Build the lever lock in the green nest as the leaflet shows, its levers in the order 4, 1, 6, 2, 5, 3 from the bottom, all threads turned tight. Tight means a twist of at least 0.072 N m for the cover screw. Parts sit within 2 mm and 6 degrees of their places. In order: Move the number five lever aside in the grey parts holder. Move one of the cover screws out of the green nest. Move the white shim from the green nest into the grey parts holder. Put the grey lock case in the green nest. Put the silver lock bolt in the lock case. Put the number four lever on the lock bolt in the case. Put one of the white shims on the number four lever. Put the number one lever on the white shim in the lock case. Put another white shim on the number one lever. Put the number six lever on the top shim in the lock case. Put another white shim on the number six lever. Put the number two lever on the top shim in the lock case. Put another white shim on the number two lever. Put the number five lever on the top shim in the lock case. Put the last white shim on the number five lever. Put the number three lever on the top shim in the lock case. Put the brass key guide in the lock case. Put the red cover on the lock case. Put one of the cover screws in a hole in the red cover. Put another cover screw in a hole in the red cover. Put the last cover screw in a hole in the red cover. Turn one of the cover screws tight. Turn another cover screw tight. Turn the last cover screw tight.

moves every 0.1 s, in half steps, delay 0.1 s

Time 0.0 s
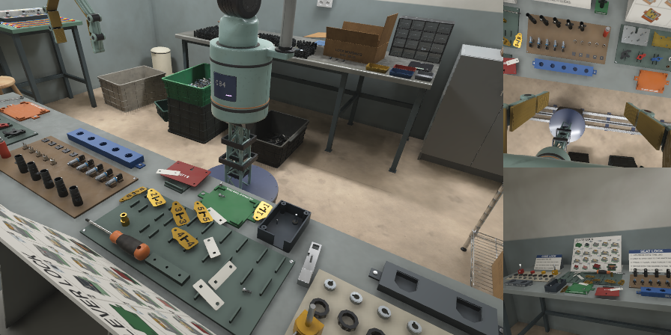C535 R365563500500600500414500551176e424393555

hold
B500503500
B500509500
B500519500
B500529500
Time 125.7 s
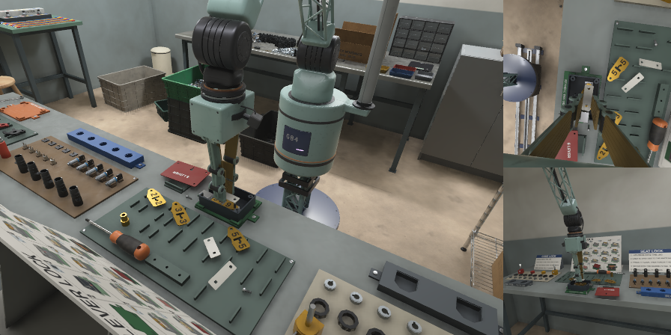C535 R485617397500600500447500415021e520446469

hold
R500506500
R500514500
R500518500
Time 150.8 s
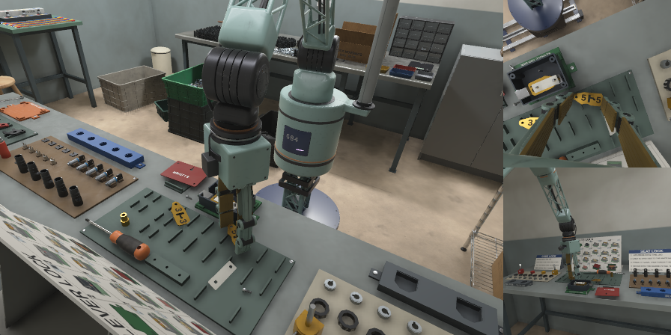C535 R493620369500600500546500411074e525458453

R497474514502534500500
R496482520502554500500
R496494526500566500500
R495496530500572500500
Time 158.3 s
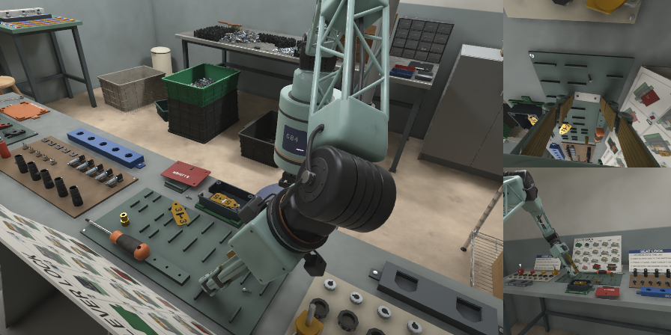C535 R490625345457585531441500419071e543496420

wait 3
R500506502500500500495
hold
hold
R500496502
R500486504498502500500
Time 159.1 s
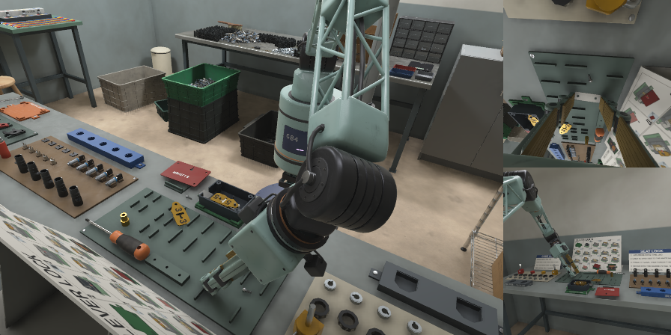C535 R490625345457585531441500419065e543496420

R499474514494510497500
R500470526490518495500
R498478540489528493500
R499488550487536493500
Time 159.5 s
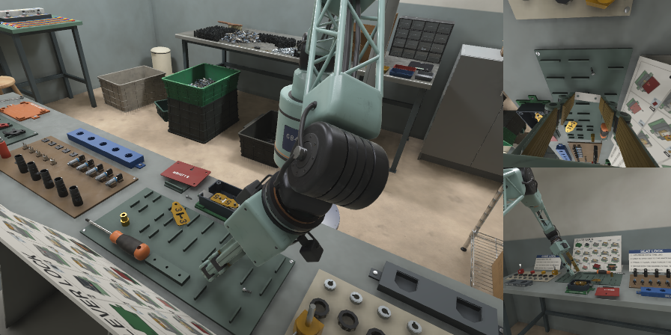C535 R490620350462587530432496427065e540487425

R499492554485540492500
R499490554485542492500
R499492554487542493500
R497492556487544493500
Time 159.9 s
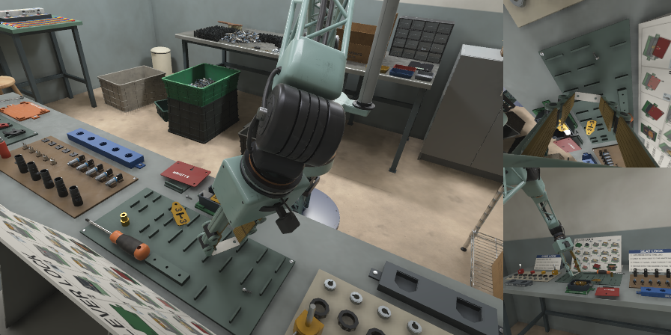C535 R489618362474592529413491451065e534477434

R497492554487544493500
R499490554489544493500
R499492554491546493500
R499492556491546493500
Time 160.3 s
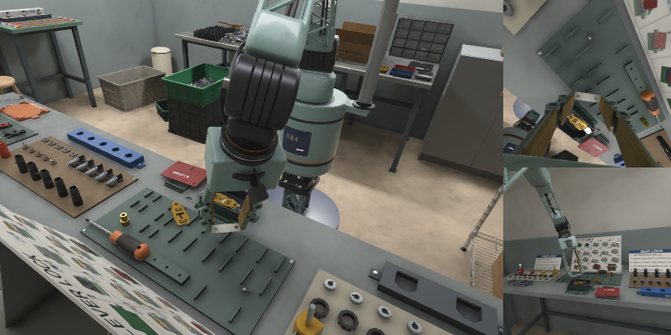C535 R489617372485595526403491479065e530469441

R497490556491546493500
R497490554491548493500
R499492554493548493500
R499492554495548493500
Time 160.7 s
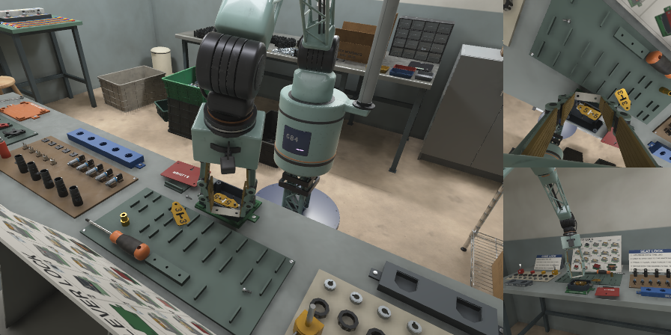C535 R488615385499598521402495519065e523458454

R497492552494546495500
R498492546496542496500
R499498536498532496500
R500506524500522496500
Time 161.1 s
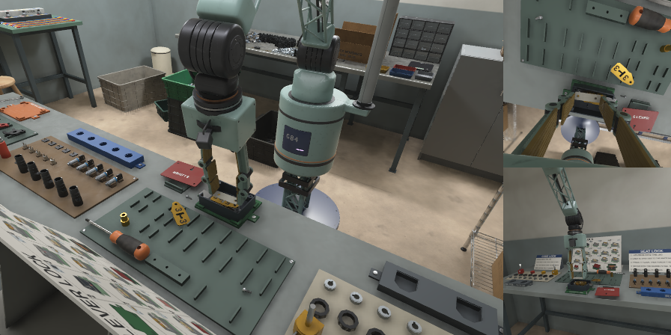C535 R488614394507599516411499546065e519453461

R499512512500512498500
R500514504
R500510500
R500504500
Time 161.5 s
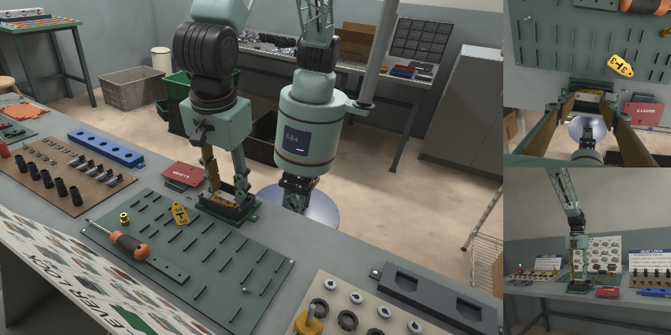C535 R488616397510598515415500553065e517453462

hold
hold
R500508500
R500514500502500500500
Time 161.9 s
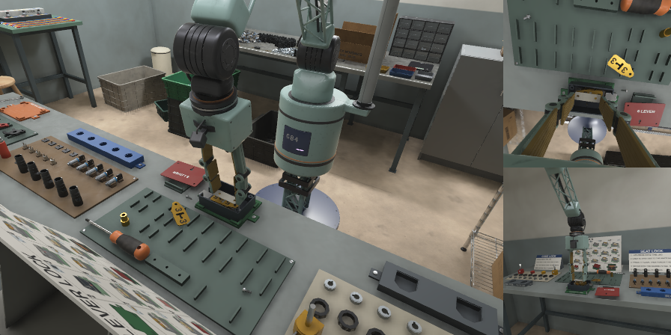C535 R488617397509598515415500553065e517453462

R500516500
R500512500
hold
hold
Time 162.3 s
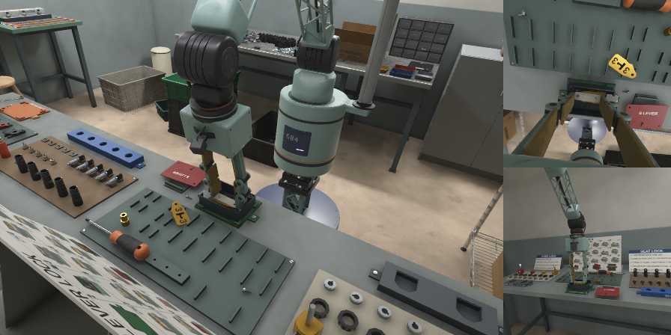C535 R488619397509598516415500553065e517455460

hold
hold
R500500500500500500510
R500500500500500500504
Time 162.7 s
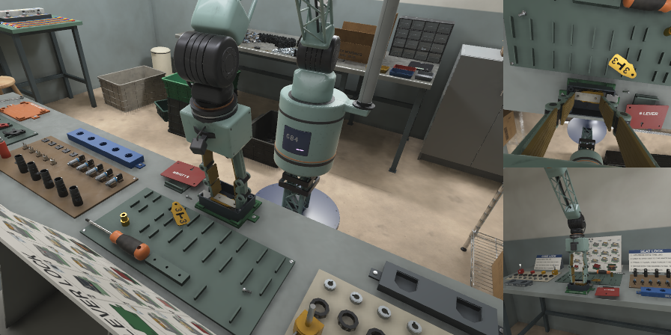C535 R488619397509598516415500553066e517455461

hold
hold
hold
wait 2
R496486498500502500500
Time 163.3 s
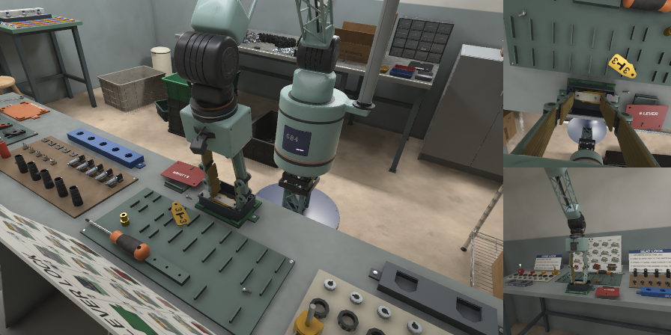C535 R488619397509598516415500553069e517455461

R488474495502506504460
R457476484503522512460
R426486471504538522460
R405494465503548528460
